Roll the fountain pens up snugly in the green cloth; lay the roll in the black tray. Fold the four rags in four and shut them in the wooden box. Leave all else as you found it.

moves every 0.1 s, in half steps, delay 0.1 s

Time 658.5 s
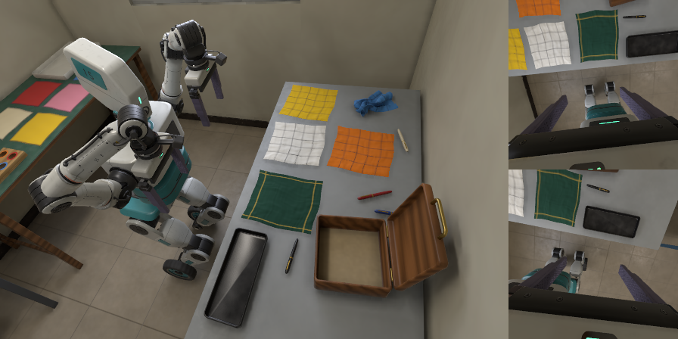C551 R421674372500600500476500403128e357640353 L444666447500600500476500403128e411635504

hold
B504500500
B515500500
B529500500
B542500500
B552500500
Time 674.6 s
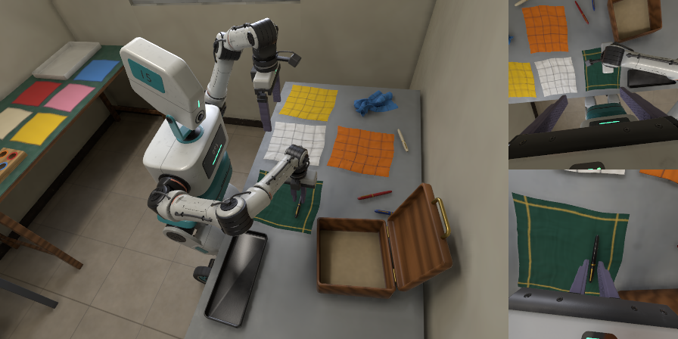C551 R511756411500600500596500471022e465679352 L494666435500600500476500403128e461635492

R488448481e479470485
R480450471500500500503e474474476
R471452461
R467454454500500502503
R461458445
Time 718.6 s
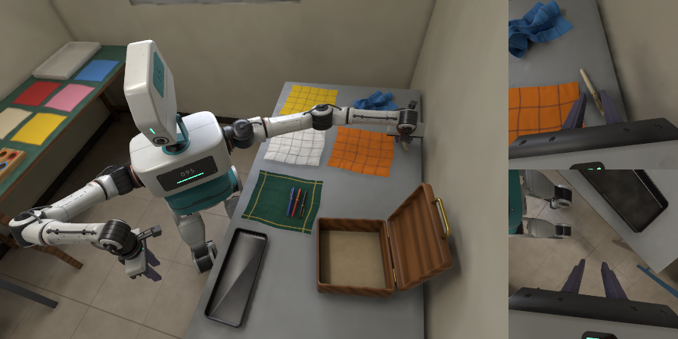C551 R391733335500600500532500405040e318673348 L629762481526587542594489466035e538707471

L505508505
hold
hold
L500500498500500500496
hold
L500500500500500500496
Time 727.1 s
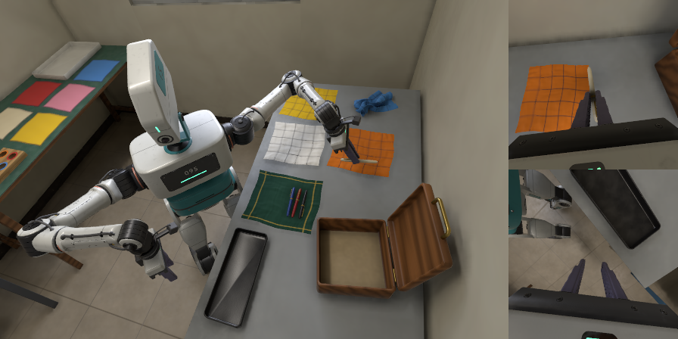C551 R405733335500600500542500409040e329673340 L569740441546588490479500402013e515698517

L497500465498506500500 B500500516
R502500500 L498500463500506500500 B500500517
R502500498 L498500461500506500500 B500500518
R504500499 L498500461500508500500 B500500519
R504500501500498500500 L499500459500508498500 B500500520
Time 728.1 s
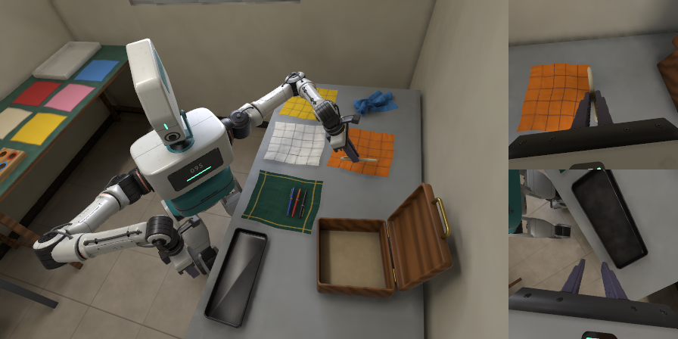C551 R422733337500600500556500417040e347672331 L569740443547588491480500402013e518701519

R502500500 L496500450500508500500 B500500523
L499500449498510500500 B500500523
L497500446498510500500 B500500523
R502500500 L498500444500510500500 B500500523
R502500500500498500500 L498500444500510500500 B500500524
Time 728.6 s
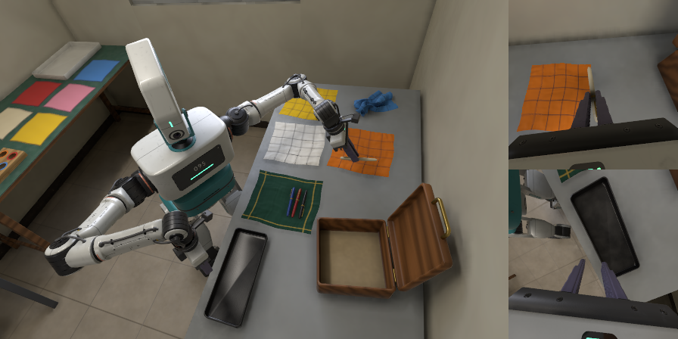C551 R432732339500600500564500423040e357672326 L569740443547588490481500402013e519704519

L498498444500510500500 B500500525
L497498446500508500500 B500500525
L496500442500510500500e525502458 B500500524
L496500440500510498500 B500500524
R500500500 L498498442498510498500 B500500525
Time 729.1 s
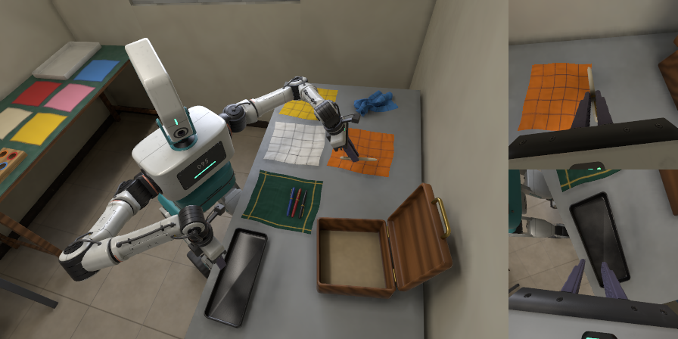C551 R442733343500600500571500430040e369672323 L569740443547588491481500402013e520706518

R502500500 L498500444498510500500 B500500525
L498500442500510500500 B500500525
L496500440500510500500 B500500524
L496500442500510500500 B500500524
L496500442500510500500 B500500524
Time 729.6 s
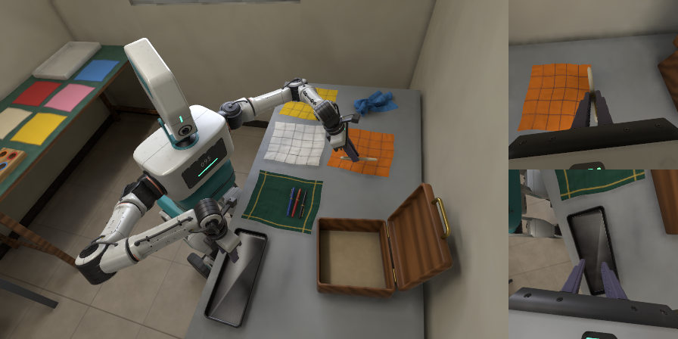C551 R452733347500600500577500437040e381672320 L569740443547588491481500402013e519708517

L498500442500510500500 B500500525
L498500444498510500500 B500500524
L496500444498510500500 B500500524
R498500500 L496500444500510500500 B500500523
L498500444500510500500 B500500523
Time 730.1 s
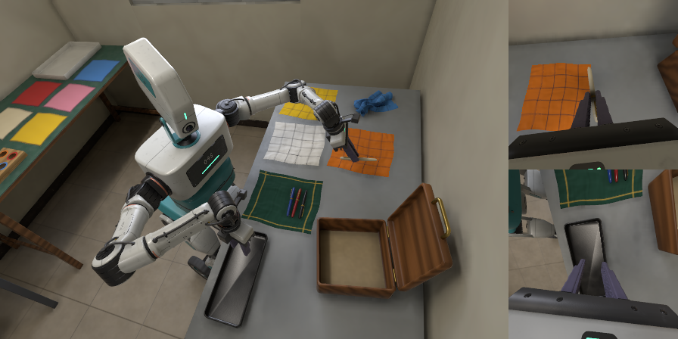C551 R461733352500600500583500444040e393672319 L569740443547588491481500402013e518709516

R498500498 L498500444500510500500 B500500522
R498500500 L497500446500510500500 B500500522
L497500446500510498500 B500500522
R498500500500502500500 L497500448498508498500 B500500521
L498500451498508500500 B500500520
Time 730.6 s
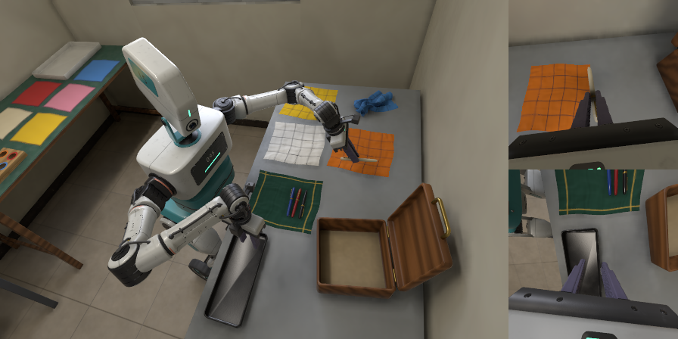C551 R468733357500600500587500452040e403673318 L569740442547588491480500402013e516709515

R498500498 L498500451500508500500e510490463 B500500520
R498500498 L496500450500508500500 B500500519
L498498453500508500500 B500500518
R498500500 L497498454500508500500 B500500518
L497500456500508500500 B500500517
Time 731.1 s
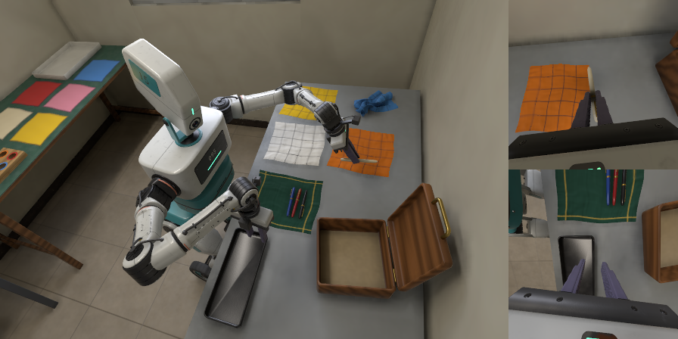C551 R474732362500600500590500457040e412673319 L569740441547588491480500402013e513708513

R498500498 L498500461498508500500 B500500516
R497500497500502500500 L498500461498508500500 B500500515
L498500461500508500500 B500500515
R498500498 L498500463500506500500 B500500514
R498500498 L497500467500504500500 B500500513
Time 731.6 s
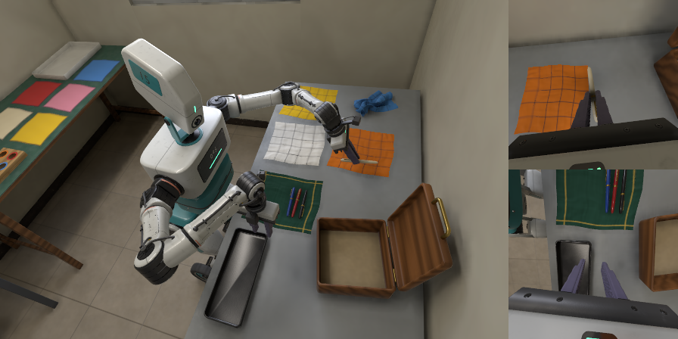C551 R478733366500600500593500462040e420673319 L569740440546588490479500402013e511708512

L496500469500506500500 B500500512
R497500497 L498500469500506500500 B500500511
R497500497500502500500 L498500471500506500500 B500500510
L498500473 B500500509
R498500498 L497500475500504498500 B500500508
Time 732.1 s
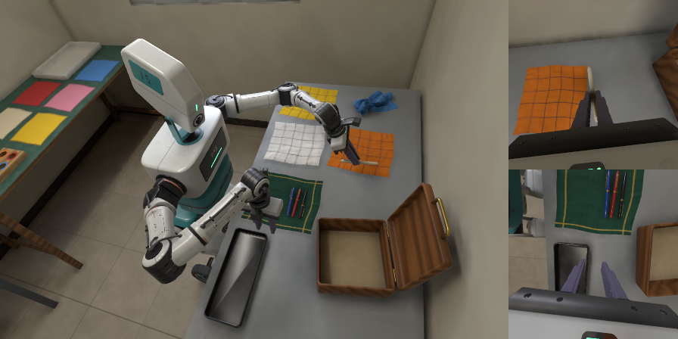C551 R481733369500600500594500465040e424674320 L569740439546588489478500402013e509707510

L498500479 B500500507
R497500497 L500498482500504500500 B500500506
R497500497500502500500 L499498484 B500500505
L499500485 B500500505
R498500498 L501500488500502500500
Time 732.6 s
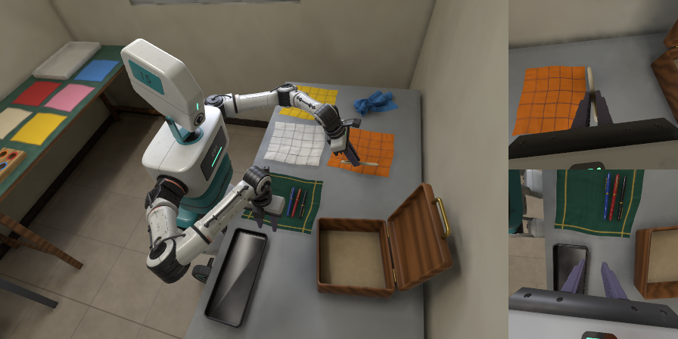C551 R482733370500600500594500467040e427674320 L569740437546588490478500403013e508707509

R497500497 L500500490 B500500502
R497500497 L498500489500502500500
R498500498
R498500498500502500500 L501500496
L501498496
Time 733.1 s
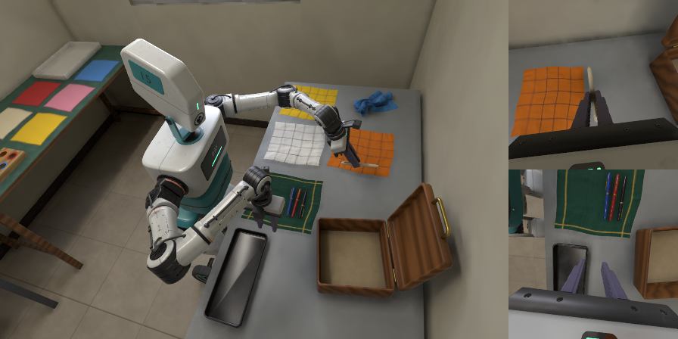C551 R482733370500600500594500467040e427674320 L569740436546588489477500403013e508707507

R498500500
hold
hold
L500500500
L496500499500504500500
L493502496500506500500
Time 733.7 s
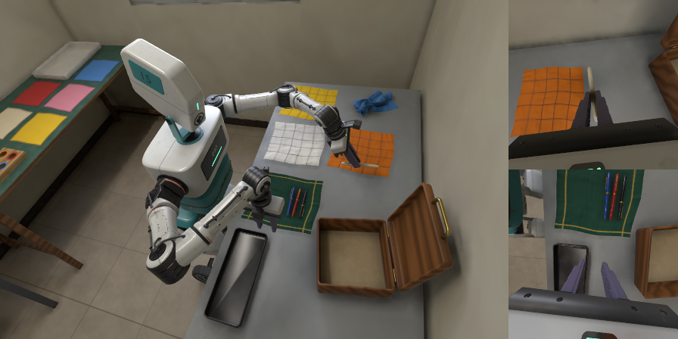C551 R482733370500600500594500466040e427674320 L569740436546588489477500403013e508707507

L489504496500510500500
L485504493500512500500
L483506492500514500500
L479508492500518500500
L475508491500522502500
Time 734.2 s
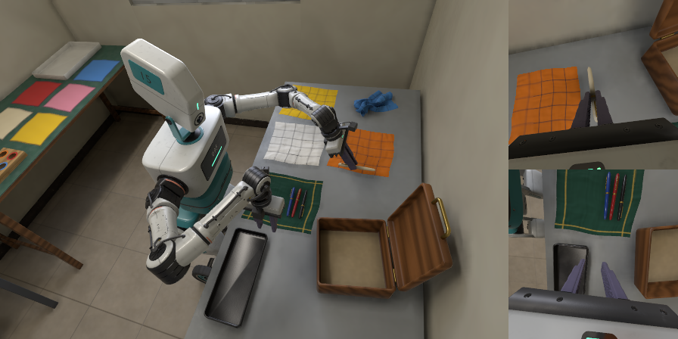C551 R482733370500600500594500466040e427674320 L565741434545588484466500406013e508708509

L474506488500524502500
L470508487500526500500
L468510487500528500500
L464510486500530500500
L464508486500530500500
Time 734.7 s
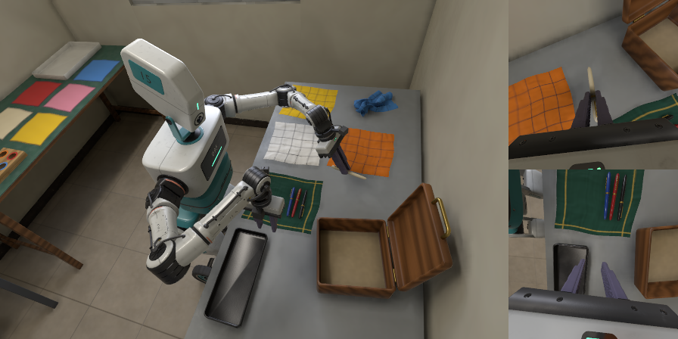C551 R482733370500600500594500466040e427674320 L557743430539588473444500417013e507711514

L464510486500530502500
L466510487500530502500
L464510486500530500500
L462510486500530500500
L464510486500530500500
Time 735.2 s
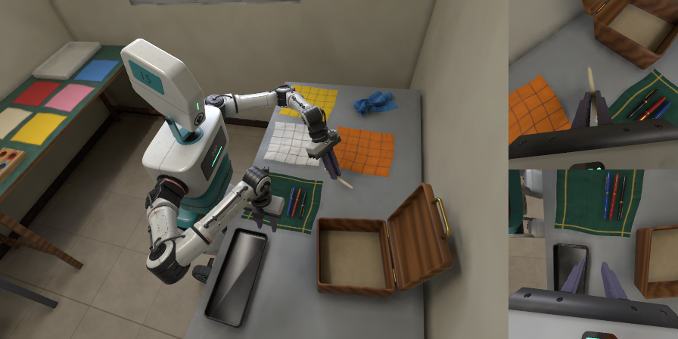C551 R482733370500600500594500466040e427674320 L547746426530588463422500437013e506714517

L464510486500530500500
L464510488500530502500e499500506
L464508488500530502500
L464508488500530500500
L464510488500530500500
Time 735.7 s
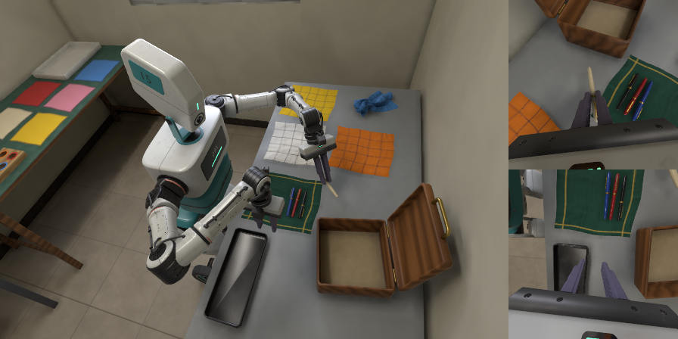C551 R482733370500600500594500466040e427674320 L537749423518588456408500462013e505716519

L464510488500530500500
L462510488500530500500
L462510488500530500500
L464510488500530500500
L466510489500530500500
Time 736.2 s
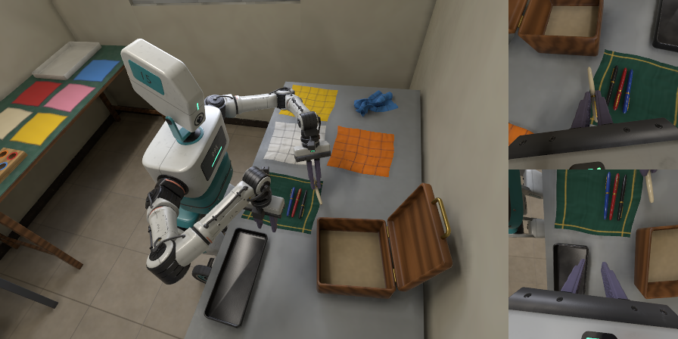C551 R482733370500600500594500466040e427674320 L527752419505588453401500490013e505718519

L465508491500530502500
L467508491500528502500
L469508491500524500500
L473508492500520500500
L477506493500518500500
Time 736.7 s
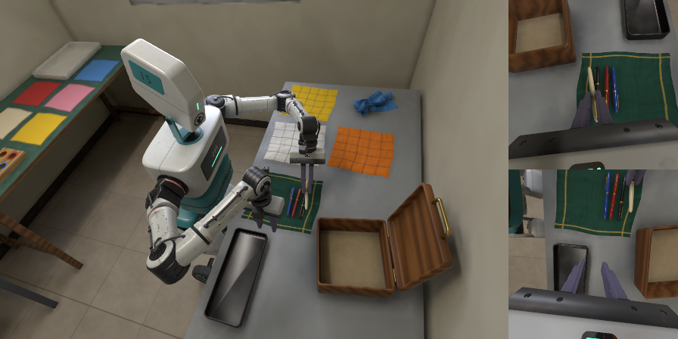C551 R482733370500600500594500466040e427674320 L518754416492588453401500516013e505721516

L481504494500516500500
L482504496500514500500
L488504498500512500500
L492502498500508500500
L494502499
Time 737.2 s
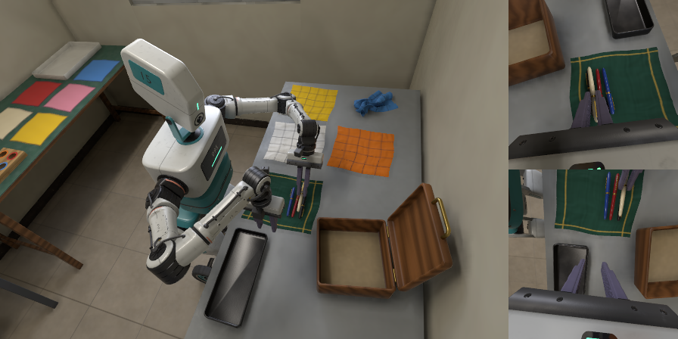C551 R482733370500600500594500466040e427674320 L514755415486588455404500529013e505722514

hold
L500500500
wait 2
L500506500
L500512500
L498518500
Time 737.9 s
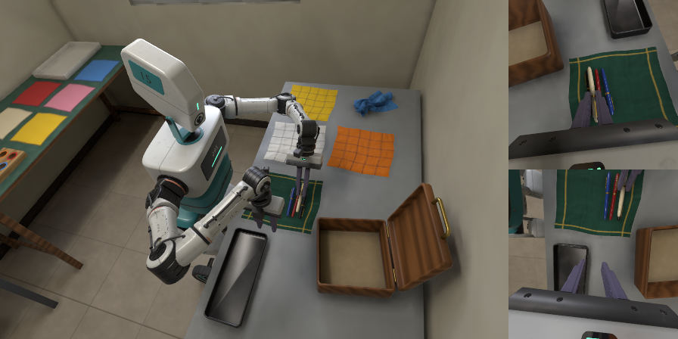C551 R482733370500600500594500466040e427674320 L513756415486588455405500530013e505722514

L498520500
L500518500
L500514500500500500510
L498510500500500500504
hold
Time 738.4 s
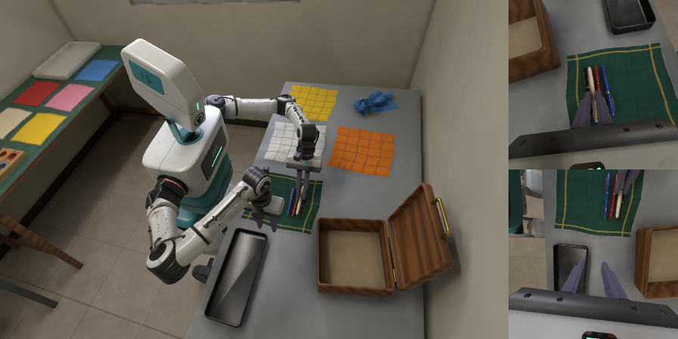C551 R482733370500600500594500466040e427674320 L513760415486588455404500530013e504724514

L500500500
hold
hold
hold
hold
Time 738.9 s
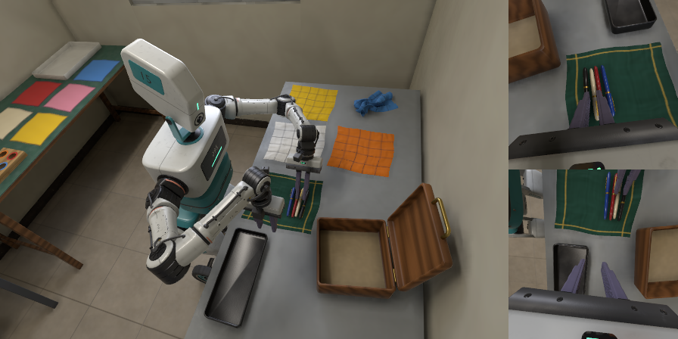C551 R482733370500600500594500466040e427674320 L513761415486588455404500530017e504725514

L500488500500500500507
L500478502504500499525
L500484502513500495500
L500496502522500492540
L498502502526500491521
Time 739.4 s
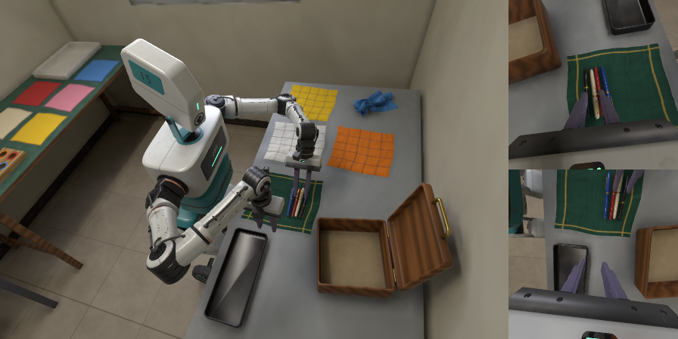C551 R482733370500600500594500466040e427674320 L513758415487590459404500530040e505722512

L496502499528500492522
L493502496529500490500
L491502494529500490517e503462446
L489500494526498491500
L488500491524498491507
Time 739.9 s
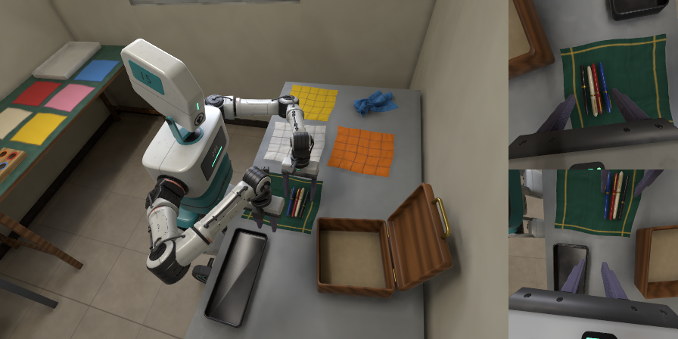C551 R482733370500600500594500466040e427674320 L511758414495599484405500530098e508713497

L488500491520500492500
L491500494513500495500e495478464
L497500497506500499500e499480485
Le499492496
L500500500500500500500
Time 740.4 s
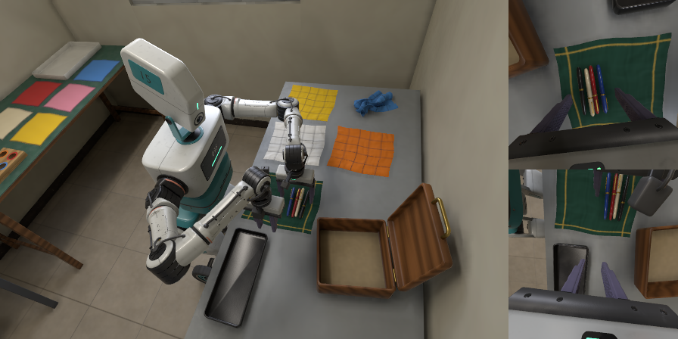C551 R482733370500600500594500466040e427674320 L509758413500600500404500529105e507706486

hold
L500502500500500500497
L500510500500500500496
L500516500
L500520502500500500497
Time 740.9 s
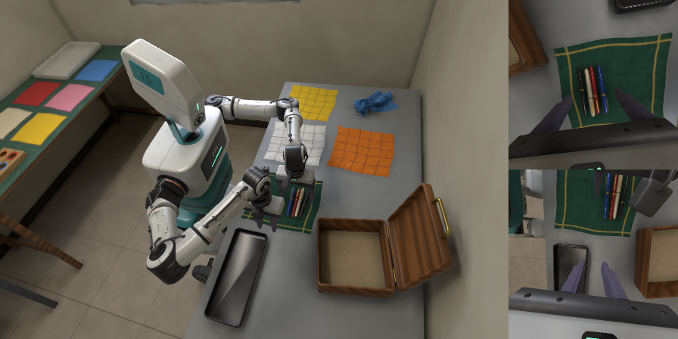C551 R482733370500600500594500466040e427674320 L509759413500600500404500529100e507707486

L498524500
L498522500500500500497
L498518500
L500510502500500500497
L498504502
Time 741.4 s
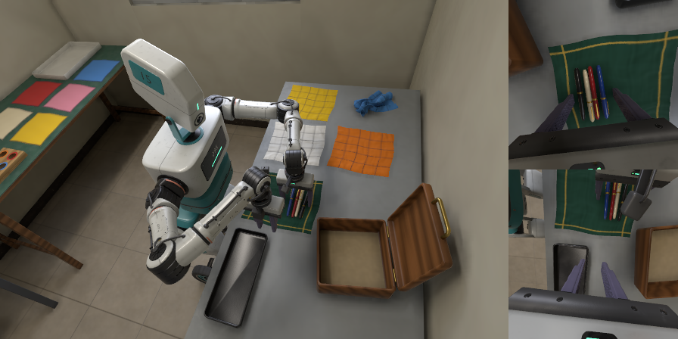C551 R482733370500600500594500466040e427674320 L508765413500600500404500529094e507710487

L496500501500500500497
L494500501
L493500503500500500497
L493500503
L493500503500500500497
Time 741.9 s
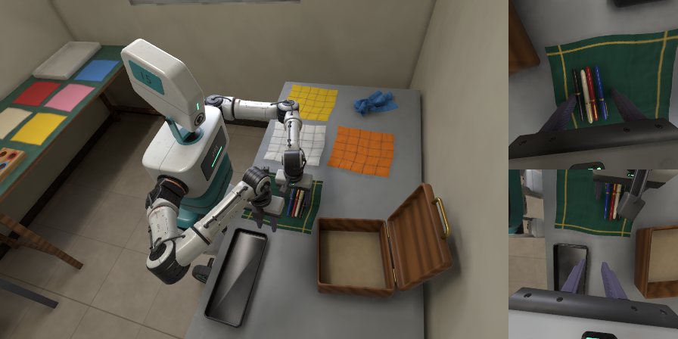C551 R482733370500600500594500466040e427674320 L507765413500600500404500529085e507710487

L492500500
L492500500500500500497
L491500502
L493500503500500500497
L493500503
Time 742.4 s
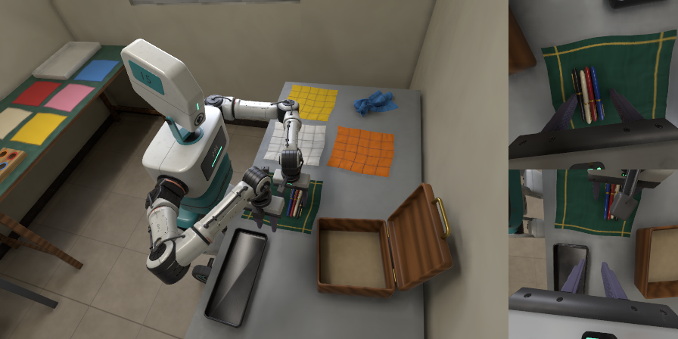C551 R482733370500600500594500466040e427674320 L505765414500600500404500529079e507710488

L494500501500500500497
hold
L498500500500500500497
hold
L500500500500500502497
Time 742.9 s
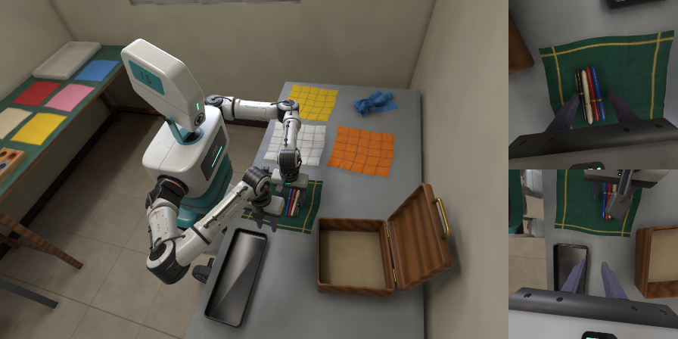C551 R482733370500600500594500466040e427674320 L504765414500600500404500529070e507711488

hold
L500500500500500500497
hold
L500500500500500500497
hold
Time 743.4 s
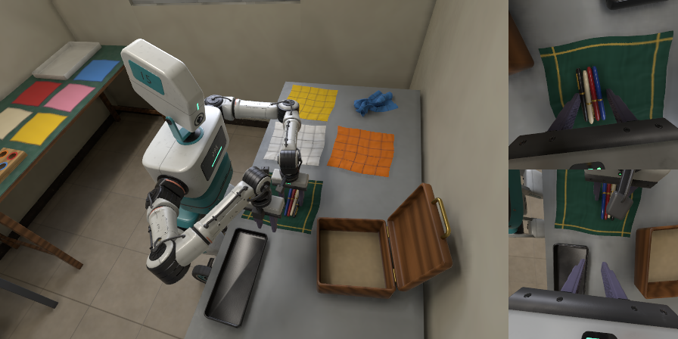C551 R482733370500600500594500466040e427674320 L504765414500600500404500529064e507711488

L500500500500500500497
hold
L500500500500500500497
L500500500500500500510
R504502501
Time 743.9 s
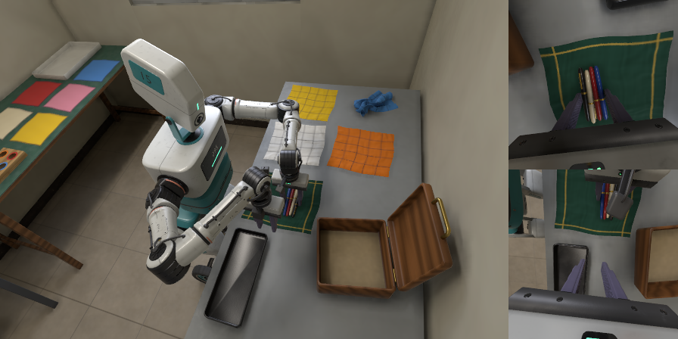C551 R482733370500600500594500466040e427674320 L504765414500600500404500529055e507711488

R509504504
R516506510 L500494500
R522508513500498500497 L500486500
R528510514500498500497 L500478500
R533514517e517500506 L500470500500500500495e500474500
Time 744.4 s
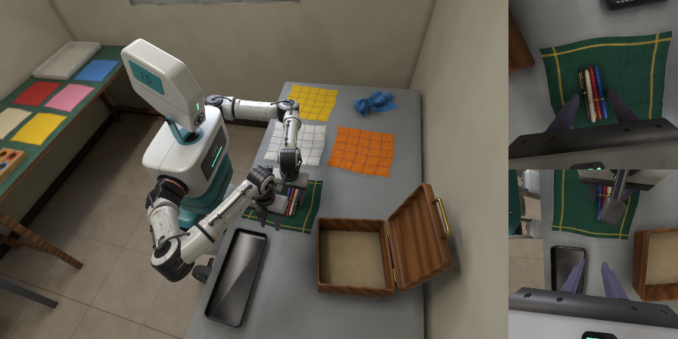C551 R485734372500600500594500467040e430674321 L504764414500600500404500529068e507710488

R539518520 L503472503e502470502
R540520523500498500500 L509482506e500478508
R540522525 L520490512e502490511
R540522523500498498497 L533492519
R540522523 L544494524500500500495
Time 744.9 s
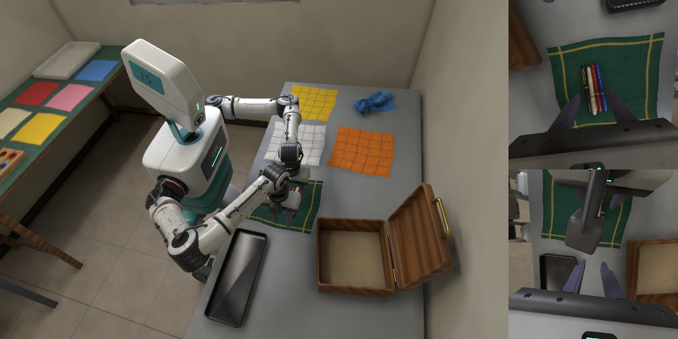C551 R495739378499600500595501468037e440675327 L506758415500600500404500529063e507705489

R538526524500498500500 L550496527
R536526524 L553496528500500500495
R536528524500498498500 L554496526
R536528522500498498500 L551498521500500500495
R534528524500498500500e529508527 L544498513
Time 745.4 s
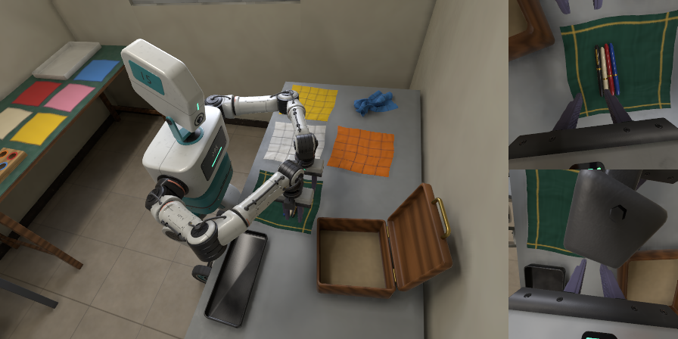C551 R505746384500600500595500470034e450678334 L519757423499600500404499529053e508704495

R532530523e527508526 L534506505500500498495
R532530523 L523516499
R528532520 L513522495500500498495
R526532520 L509520496
R523530519 L504512499500500500495
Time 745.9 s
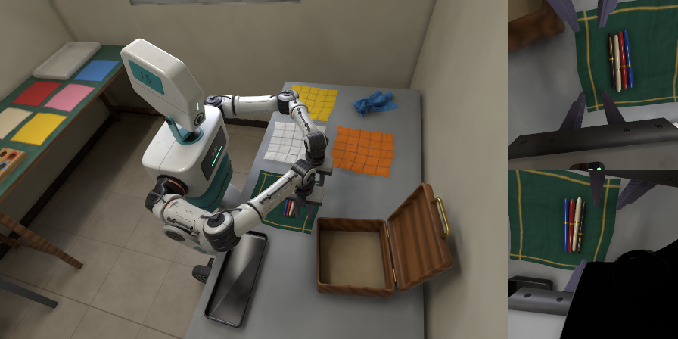C551 R514754391499600500596501471034e458681342 L527759424500600500404500529038e508705495

R517524516 L502504500
R514518511
R510514508
R505510503
R502504502
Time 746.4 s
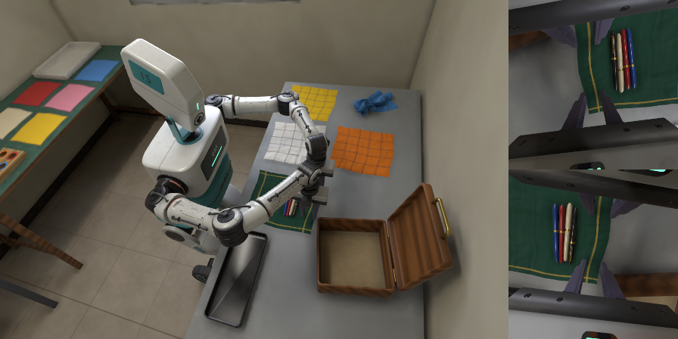C551 R519760395499600500596501471034e462685347 L528761424500600500404500529033e508706495

L500500500
hold
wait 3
R500498498
hold
hold
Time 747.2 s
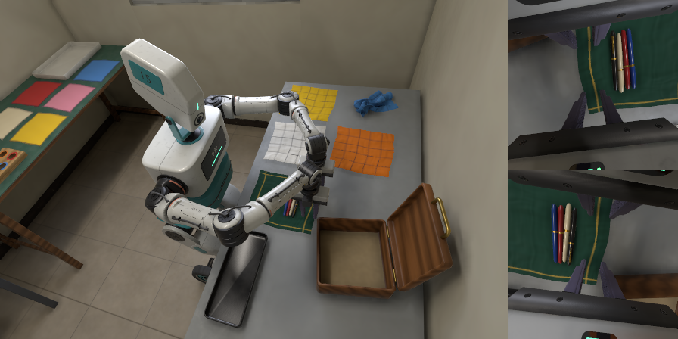C551 R519761395500600500596500471034e462685347 L528761424500600500404500529033e508706495

hold
R502502500 L500502500
Re500492500 Le500496502
R500502500
Re500486498 Le500488502
Re502484498 Le500486502
Re502480498 Le500482502
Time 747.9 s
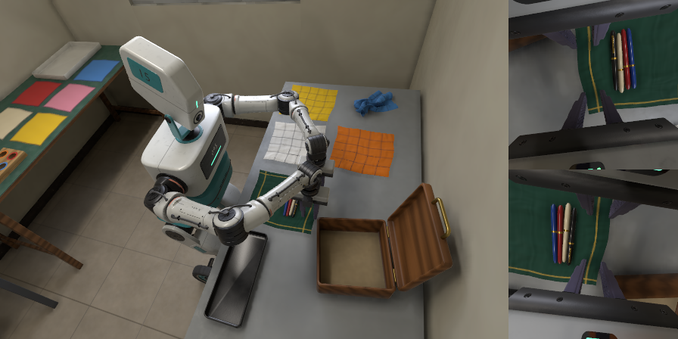C551 R519761395500600500596500471034e462684347 L528761424500600500404500529033e508705495

Re504482499 Le499484504
R500502500e504480499 Le499482504
Re504478499 L500502500e500480502
Re504480501 Le498480502
Re504480501 Le498480502
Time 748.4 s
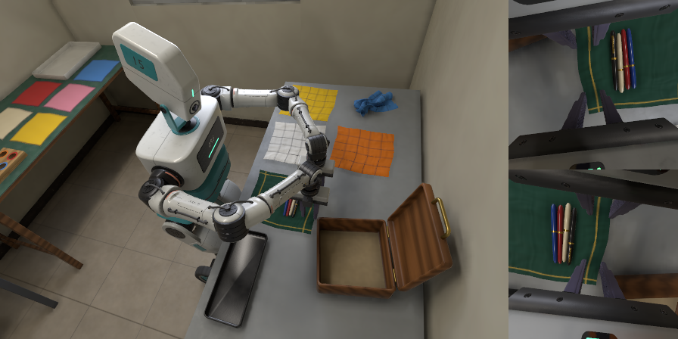C551 R519761395500600500596500471034e463678347 L528761424500600500404500529033e508699496

Re504482501 L500500500e498480502
Re502482500 Le498482502
R500498500e502486500 Le498484500
Re500486500
L500498500
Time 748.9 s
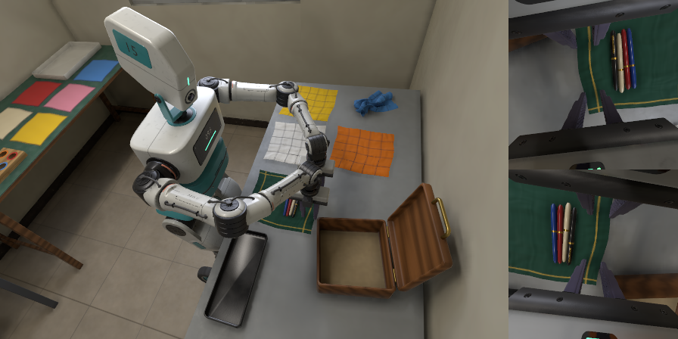C551 R519761395499600500596500471034e465673347 L528761424500600500404500529033e507694496

Re500496500 Le500494502
hold
hold
hold
hold
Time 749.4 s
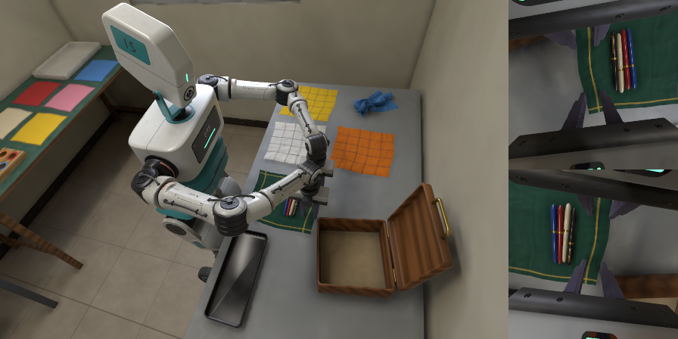C551 R519761395500600500596500471034e465672348 L528761424500600500404500529033e507693496

R500504500 L500504500
R498512500 L500512500
R498518500 L500518500
R498520502500498498500 L500520500
R498518502 L500518500
